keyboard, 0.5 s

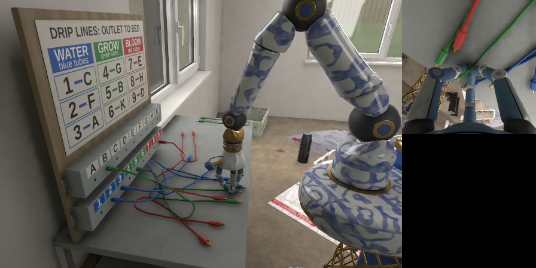R 100 513 715, 0 100 -1, -5 1 100, 6, tips 0 -15 146, 7 7 143, -5 7 143. Base. Camera 529, 0 40 92, 100 0 0

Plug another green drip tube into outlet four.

> r20 x6 thumb 0 -6 5 index 7 4 7 middle -7 3 6
